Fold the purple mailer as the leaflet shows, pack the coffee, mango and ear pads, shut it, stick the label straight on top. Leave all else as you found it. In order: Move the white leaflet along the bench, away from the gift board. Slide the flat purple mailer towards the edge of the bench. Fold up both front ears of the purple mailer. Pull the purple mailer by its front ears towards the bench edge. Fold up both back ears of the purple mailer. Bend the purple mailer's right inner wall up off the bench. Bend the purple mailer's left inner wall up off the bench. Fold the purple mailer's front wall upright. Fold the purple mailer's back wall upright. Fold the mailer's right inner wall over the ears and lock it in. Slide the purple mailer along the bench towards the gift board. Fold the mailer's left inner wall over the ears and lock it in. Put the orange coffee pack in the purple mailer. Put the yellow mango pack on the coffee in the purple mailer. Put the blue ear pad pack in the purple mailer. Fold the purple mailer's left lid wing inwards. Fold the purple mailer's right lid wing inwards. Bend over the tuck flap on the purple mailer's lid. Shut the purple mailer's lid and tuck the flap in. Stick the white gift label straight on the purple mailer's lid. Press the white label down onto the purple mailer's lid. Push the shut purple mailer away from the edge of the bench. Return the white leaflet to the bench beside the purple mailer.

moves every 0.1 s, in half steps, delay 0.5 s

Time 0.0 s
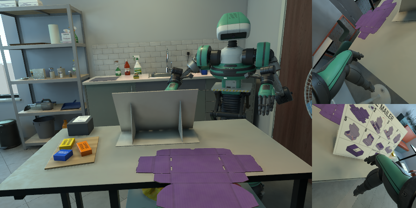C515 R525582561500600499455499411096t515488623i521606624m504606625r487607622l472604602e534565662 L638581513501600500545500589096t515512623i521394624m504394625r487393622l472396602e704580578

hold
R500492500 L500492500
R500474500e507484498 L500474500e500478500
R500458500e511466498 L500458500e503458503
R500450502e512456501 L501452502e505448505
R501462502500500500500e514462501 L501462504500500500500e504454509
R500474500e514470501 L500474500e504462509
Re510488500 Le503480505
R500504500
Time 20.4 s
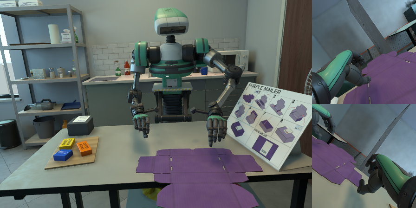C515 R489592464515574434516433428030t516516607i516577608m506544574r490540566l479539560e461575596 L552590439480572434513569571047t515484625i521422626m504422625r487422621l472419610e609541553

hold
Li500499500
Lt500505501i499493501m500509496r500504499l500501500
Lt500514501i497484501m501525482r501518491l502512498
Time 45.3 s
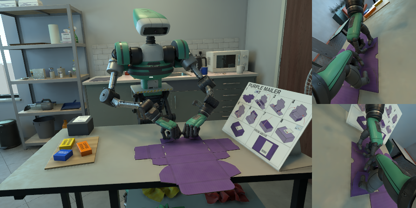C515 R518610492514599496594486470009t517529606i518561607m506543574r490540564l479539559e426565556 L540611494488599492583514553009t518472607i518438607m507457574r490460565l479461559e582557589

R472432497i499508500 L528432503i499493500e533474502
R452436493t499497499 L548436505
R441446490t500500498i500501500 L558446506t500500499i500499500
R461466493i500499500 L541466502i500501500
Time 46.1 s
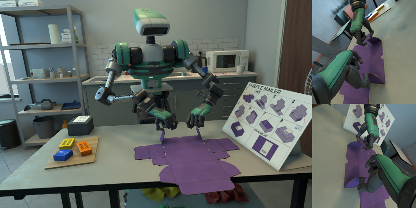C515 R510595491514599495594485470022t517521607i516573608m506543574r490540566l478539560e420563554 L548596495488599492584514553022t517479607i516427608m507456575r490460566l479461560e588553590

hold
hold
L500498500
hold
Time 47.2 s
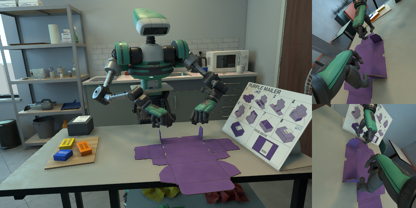C515 R507592490514599496594486470021t517522606i517571608m506543574r490540566l478539560e417561554 L552593495488599492584514553021t517478606i517428608m507456575r490460566l479461560e590551590

R498534501500482502500t500502501i500496501 L501536502500518498500t500498500i500504500
R500526500500488500500t500503501i500496501 L500526500500512498500t500498501i500504501
R500518500t500504500i500495500 L500518500500506498500t501496500i501505500
R500516500501498502500t501504500i501495500l500500499 Lt501496500i501505500
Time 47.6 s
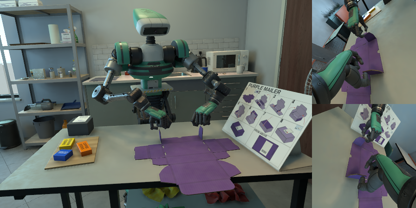C515 R504596491509600499598491484016t517525606i517568607m506544573r490540565l479539559e417559552 L554597497492600496591509540016t517475606i517432607m506456574r490460566l479461559e589550587

Ri501495500 Li500505500
Rt500503500i501495500 Lt500497500i500505500
Rt500503500i501495500 Lt500497500i501505500
Rt499503500i500495500 Lt500497500i501505500
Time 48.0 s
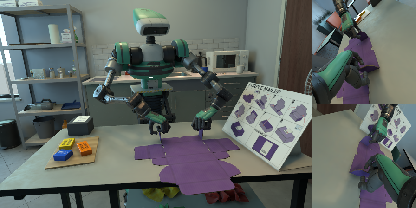C515 R503602491508600499600492498012t517527607i517565608m506543571r490540566l479539560e419559551 L555602497493600497596507527011t517472606i518436608m507457571r490460566l479461560e586549583

Rt500503500i500495500 Lt500497500i501505500
Rt500503499i500496499 Lt500497500i500504500
Rt500503499 Lt500500499i500501499l500500499
Rt501502498i501496498m500501504r500500499 Lt501494496i501506496m500500502r500500498l500500498
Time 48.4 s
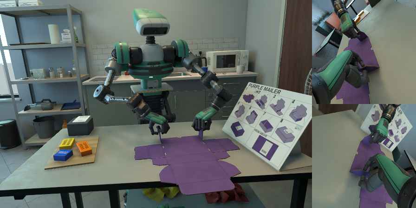C515 R503602491507600499600493499004t518532607i519559608m507543569r490540566l479539559e419559551 L555603497494600497596507526004t518468607i518442608m507457570r490460566l479461560e585549583

Rt501509494i502491494m500501502r500500497l500501498 Lt502486491i503512491m500499500r500500497l501500497
R499512504t502516489i503486489m500501499l501500497 L501514504t503481488i504516488m500499498r500500497
R494512517502500500500t503518488i504483487m500500498r500500497l501501497 L495512519502498500500t502482489m500500497r500500497l501499497
R486512534502498500500t503519488i504482487m500500497r500500497l501501498 L489512538502496500500t503480488i504517488m500500497r500500497
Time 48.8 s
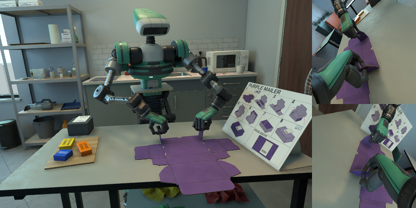C515 R503602491507600499600493499000t517535607i519553608m507543570r490540566l479539559e419559551 L555603497494600497596507526000t518465607i519448608m507457570r490460566l479461560e585549583

R480510551502496500500m500500497r500500497l500500498 L482512557502494500500m500500497r500500497l500500498
R475510560501496502500t503519489m500500497r500500497l500500498 L477510569502494500500m500500497r500500497l500500498
R473510563501496502500m500501498r500500497l500500498 L474510574502494500500
R472510565501496502500 L474510576502494500500t504481489m500499499r500499497l500499498
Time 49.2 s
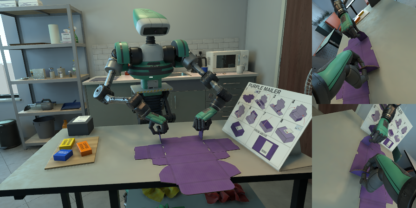C515 R503603492507600499600493499000t518537605i520551607m507544568r490540563l479539557e419559551 L555603497494600497596507526000t518464605i519449606m507456568r490460563l479461557e585549583

R472510565501494502500m500501499r500501498l500501498 L474510576502492500500
R472510565 L473510578e531498567
R472508565504496501500 L473510578502494500500t504482489i504518485r500499499l500499498
R474508566504494501500i504481486r499501499l500501499 L476510576502492500500
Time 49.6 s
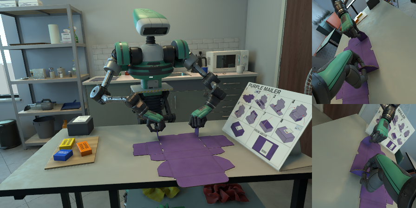C515 R499603502508600499600492502000t517537605i519551607m507544564r490540560l479540554e412561556 L550603509493600497595507529000t517463605i519449607m507456564r490460560l479460554e591553594

R474508566501494502500 L474510576502492500500
R472508567501496502500 L473508578502494500500m500500499r499499499
R472508565501496502500i504481485r500501499 L473508578502494499500
R475508560502496500500 L475508572502494499500
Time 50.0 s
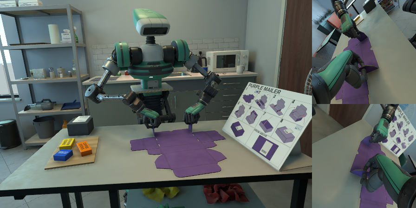C515 R493603516508600500600492506000t516538605i519552608m507545563r491541558l478541552e403560563 L544603525493600497594507532000t516462605i519448608m507455563r490459557l478459552e597554608

R480508549502496500500 L480508559504496501500
R485508538501496502500 L485508544504496501500
R491508522 L492508525
Lt505483490r500499499
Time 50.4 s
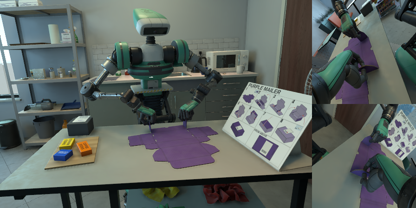C515 R488603529508600500599492510000t516538605i519552608m507545563r490542557l478542551e393557571 L539603540494600496593507537000t516462605i520448607m507455563r490458556l478458551e602552621

hold
hold
R500500500500500500500 L500500500500500500500
hold
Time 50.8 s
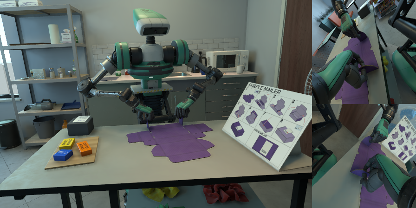C515 R484603538508600501599492513000t516538605i519551608m507545563r490542556l478542551e387553575 L535603551494600497592507539000t516462605i520449607m507455562r490458556l478458551e605549629

hold
hold
R500500500500500500500 L500500500500500500500
hold
hold
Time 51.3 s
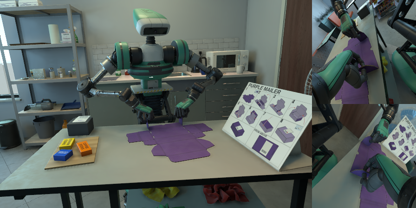C515 R484603538508600501599492514000t517538605i519551608m507545563r490542556l478542551e386553576 L535603551494600497592507539000t516463605i520449608m507455562r490457556l478458551e605549629

hold
Rt505517490i505481484r500501499
Rt502509496i502489493 Lt503491496i502510493
Rt500501500i500499500r500499500 Lt500500499i500501500
Rt500499500i500501500r500499500 Lt500501500i500499500
Rt500498500i500502500 Lt500502500i500498500
Rt500497500i500502500 Lt500502500i500497500
Rt500497500i500503500 Lt500503500i500497500
Rt501492502i499511500m500499504r500498502l501498502 Lt500508501i499489500m500501504r500502504l500501503
Rt500490501i498514499m500498507r500499506l501498503 Lt500509501i498487500m500502507r500501504
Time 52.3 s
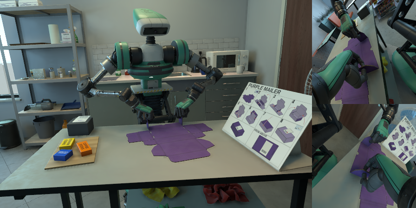C515 R485603538508600501599492514000t516537606i519552608m507545563r490542556l478542551e386553576 L535603551493600497592507539000t516463605i519448608m507455562r490457556l478458551e605548629

Rt500493501m500498507r500499505l500498506 Lm499501508r500502507l501502506
Rt500498500m500498505l500499505 Lt501502501m499500507l501501503
Ri500501500m499499506r500500502 Lm499499506r500500503
Rm499500506r500500502 Lm500499506r500500502l500500502
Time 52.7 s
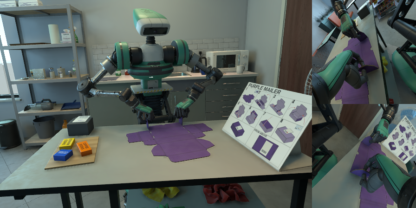C515 R484603538508600501599492514002t516534606i519555608m507545563r490542556l478542551e386553576 L535603551494600497592507539001t516466605i519445608m507455562r490457556l478458551e605548629

Rr500500502l501500502 Lr500500502
Rm500501506r500500502 Lm500499506r500500502
Rm500502507r500500502l500500501 Lm500499506r500500502l500500502
Rr500500502 Lm500500507
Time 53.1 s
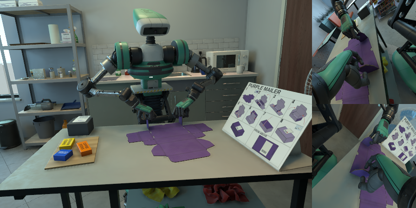C515 R485602538508600500599492514014t517526607i517568607m507542569r490540562l478539557e386553576 L534603551493600497592507539014t517474606i517433608m506457569r490460563l479461556e605548629

Rm500502507 Ll501500501
Rm500502506 Lm500500507
R497494497501502502500 L502494499502498499500
R494464499 L504464501
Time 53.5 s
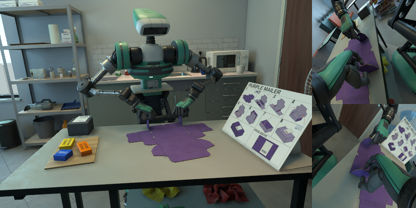C515 R485602538508600500599492514014t517526607i517568607m506542572r490540564l479539559e386553576 L534602551493600496592507539014t517474607i517433608m506456572r490459565l478461558e605548629

R501452478502506500500t500497499i499503500 L509452480502494500500t500504500i500497500m500500503
R510468443502516499500m500498498 L519468445500486502500m500501499
R516486415502524499500t500495500i499505500m500498496 L528488418499478504500t499505500i499495500m500500495
R519494404500526498500t499495500i499504500 L531494407499476504500t499504500i499495500
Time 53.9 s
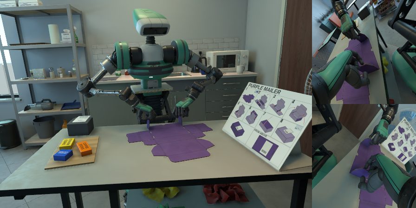C515 R485601539508600500599492514015t517526607i518568607m506544575r490540566l478539559e386553576 L534602551493600496592507539014t517474607i517433608m506457575r490459566l479461559e605548629

R513500402499524498500t499495500i499505500m500500497 L534500407497478503500t499504500i499496500
R502510404499520498500 L543512414498482501500t500503500i500497500
R494520406499514498500t500497501i500503500 L550522421498488501500t500503500i500497499
R487528408498510500500 L555528427498490500500
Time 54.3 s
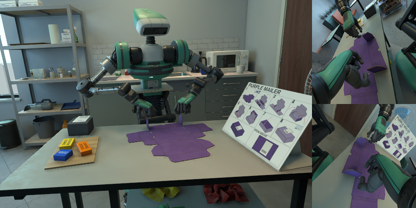C515 R485594530508600501600492505019t517524606i517570608m506544578r490540566l478539559e387552572 L537595543493600496589508546019t517477607i517430608m506457579r490459566l479461559e606547626

R483532408498510500500t500498501i500502500 L558532428500490500500t500502500
R483532408500510500500t500499500 L559532426500492500500
R488526429 L546524443499494498500
R494512466 L523512475499496498500
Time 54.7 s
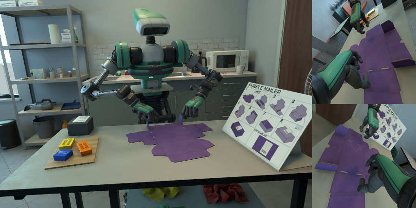C515 R488595509510600500599490489027t516518606i516576608m506544574r490540566l478539559e395556566 L546596524492599495581510558026t516482607i516425608m506456575r490459566l479461559e602552617

hold
hold
R500500502498502500500
hold
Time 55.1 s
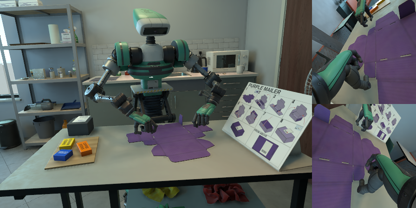C515 R484602490510600500598490482030t516516607i516578608m506544574r490540566l478539559e404558558 L558603508491599494577510563029t516484607i516423607m506456575r490459566l479461559e597554607

hold
hold
hold
L500500500
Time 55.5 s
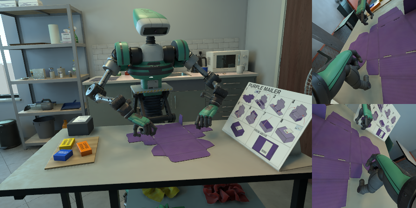C515 R484602488510600499598490482030t516516607i516578608m506544574r490540566l478539559e406557556 L560603507492599494576510564029t516484607i516423607m506456575r490459566l479461559e596554605

hold
L500500500
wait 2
R506524501498498500500 L497524497
R510548500 L495546495498500500500
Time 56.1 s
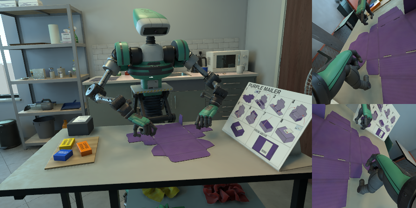C515 R484603487510599499598490482030t516516607i516578608m506544574r490540566l478539559e406558557 L560604507492599494576510564029t516484607i516423607m506456575r490459566l479461559e596554605

R512548501 L493546496
R510532502 L492532498
R511516505 L488516497
R513504505 L486504497
R510500502 L488502497
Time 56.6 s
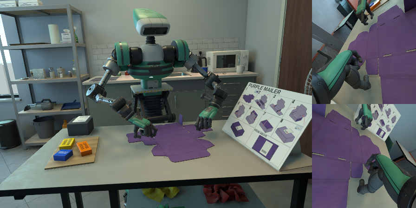C515 R485606487510599498598490483030t516516607i516578608m506544574r490540566l478539559e406558557 L559607506492599494576510564029t516484607i516423607m506456575r490459566l479461559e595555605

hold
hold
hold
R504496501t501502499 L496498501
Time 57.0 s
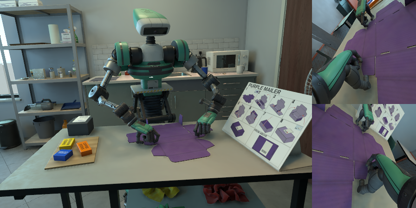C515 R487612488510599498598490483030t516516607i516578608m506544574r490540566l478539559e410560558 L558613505492599493576510564030t516484607i516423607m506456575r490459566l479461559e593557604

R502490500t501502500i500499500 L498492501
R504482501t501502499 L496484499500500502500t501498499
R505476503t501501500i500497500 L494476499t501499500i500502501
R509468504499500498500t501503499i500497499 L490466500498500501500t501496500i500503500m500500499r500500499
R513462505499500496500t502508499i501494498m500500497r500500498l501501498 L486460499497500503500t501492499i500507499m500500497r500500497l500500498
R520458509t502515497i502489496r500500497l501500497 L478460497t502485497i502511496
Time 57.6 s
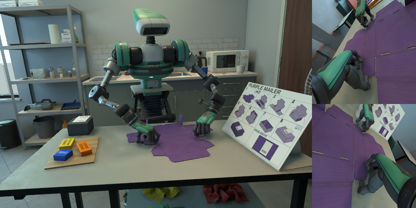C515 R488612488510600498598490483031t515515607i516578608m506544574r490540566l478539559e410560557 L557612506493599493576510564031t515485607i516423607m506456575r490459566l479461559e592557604

R530462511t502516496i502489496m500500497r500500497l501500497 L468462495t503484496i502511496m500500497r500500497l501500497
R540470514t502510498i501496499m500500497r500500497l500500498 L459468492t502489498i500503499m500500497r500500497
R548480514t502508498i500498501m500500497r500500497l500500498 L451480490t502497500i499496502m500500497r500500497l500500498
R548492514t502504500i500498502m500500497r500500497l500500498 L449492488t502496499i500501501m500500497r500500497l500500498
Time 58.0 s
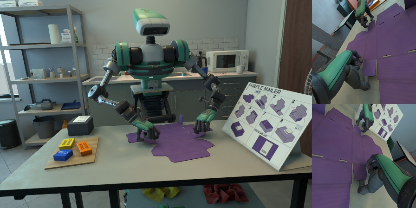C515 R488608488510599498598489483030t515515608i516575607m506544574r490540566l478539559e409560557 L557608505492599492576511564030t515485608i516424608m506456575r490459566l479461559e594556604

R548500514t501505499i500495500m500500497r500501498l500501498 L449500490t502495500i501505500m500500497l500499498
R548510516t501506499i501494499 L450512492t501493500i501508499m500500497r500499498
R542518514t501505500i501495500m500501498r499501498l500501498 L457518492t501493500i501507499l500499499
R534528512499500498500t500504500i500496500m500501498r499501498 L465526494498500501500t501493498i501507498m500499498r500499498l500499498
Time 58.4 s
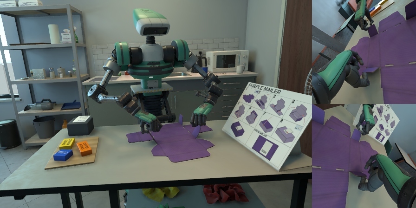C515 R494599491512599497598488483012t516527605i518564603m506544570r490540562l479539556e409559556 L551599505491599491576513564013t516474605i518436604m506456570r490460562l479461556e594555603

R527534508499500496500t500494504i499505504m500500506r500499505l500500504 L470532495497500503500t501494499i501505499m500499498r500499498
R519538507t499492504i499506503m500500506r500498507 L478540497t500508504i499494504m500501508r500501506l500501504
R513540505t499491504m500500504r500500504 L484540496t499511505m500501506l501502506
R508536502m500500502r500501503l500500502 L492536498t499512504m500500506
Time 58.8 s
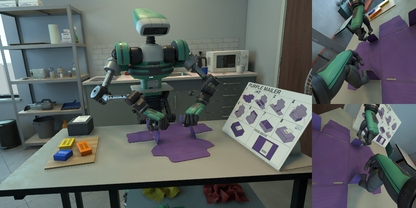C515 R504599493512599498598488483004t518533603i519560604m506544566r491541559l479540554e415561555 L540599502491599492576512564006t517468604i518438605m506456567r490459560l479460554e590557599

R506530501m500499504r500500502 L496528499t499507502m500500504r500500502l500500502
R503518503r500500502 L496516501i499498500m500500502r500500502l500500502
R503508503t499497501i499504500m500500502l500499501 L498508501t499505502i499495500m500500502
R502484500t500497502 L502484500
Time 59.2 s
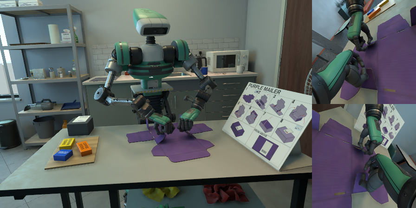C515 R510606496513599498598486483007t518532606i518562608m506544570r490540563l478540556e419563556 L534606501489599491576514564000t518462604i519443605m506456566r490459559l478459553e585560597

R497458497t501495502i499506500 L506456499t501508503i499492500
R485436494t501495501i499508500l501500501 L516436502t501506501i499492500
R471432491i499507500 L529432507t500505500i499492500
R454436485t500498499 L549438512t500500499i500497500
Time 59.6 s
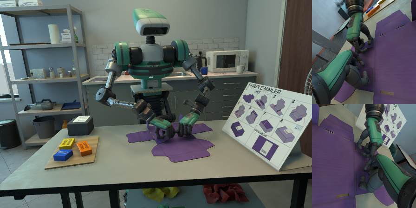C515 R511610496514599497597486483010t517528606i518562608m506543574r490540566l478540558e420564557 L533611501489599491576514564010t517472605i518438608m507457573r490460565l479461559e583561597

R445444483t499500499i500501500 L557446512t500498499i500501500
R462468489i500499500 L539468507i500502500
R486490497 L514488501
hold
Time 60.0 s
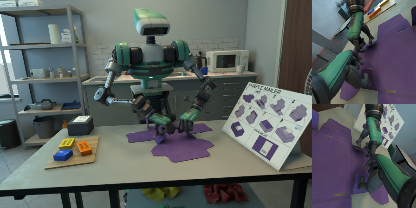C515 R509603495514599498598486483018t517523608i517569607m506543574r490540566l478539559e418563556 L535604501489599491576514564021t517479608i517430608m507457574r490460566l479461560e586560598

hold
hold
hold
R467500502500490502500t500498500i500502500 L473498520503512497500t499502500i500498500
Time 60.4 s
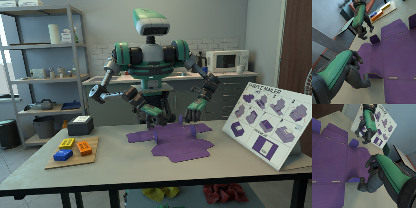C515 R500592492514599497598486483021t517522607i517572608m506543574r490540566l479539560e411559554 L544593503489599491576514564021t517479607i517428608m507457574r490460566l479461560e593555600

R433500505501478504500t500497500i500503500 L446498538506522491500t499503500i499496500
R419502505501474504500t499494500i499506500 L434498544507526489500t499505500i499494500
R420504508501476502500 L436506544507526489500e495498486
R422514518501486502500t500497500 L444528546504520491500
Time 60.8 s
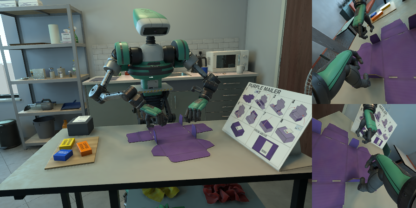C515 R500592492514599497598486483020t516522607i517571608m506543574r490540566l479539560e411559554 L545593503489599491576514564021t517478607i517429608m507457574r490460566l479461560e593555600

R425526529 L452550548504512493500t500501500
R426530534 L453560549503508495500
R430532537500498500500 L457560543503508497500
R441540541500492500500 L474558525
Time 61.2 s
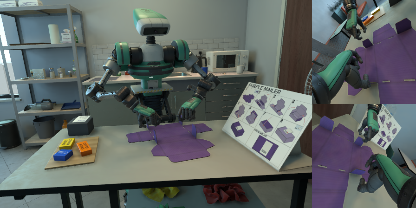C515 R489592493511599499599489495026t516519607i516575608m506543574r490540566l479539560e406556555 L536593509493600495584508554026t516481607i516425608m507457574r490460566l479461560e592555599

R455546543502486500500 L492554508
R475530527 L500542500500500500500
R491510510500496500500 L502530500
L502518500
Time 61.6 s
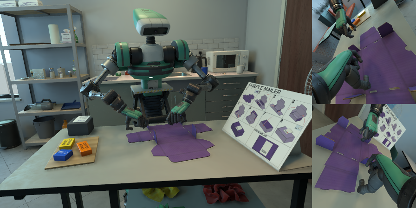C515 R472597498510599500599490501030t516516607i516578608m506543574r490540566l479539560e395553563 L524602520499600499590501544029t516484607i516422608m507457574r490460566l479461560e590558600

hold
L502518500
Lt499501500
Lt499501501
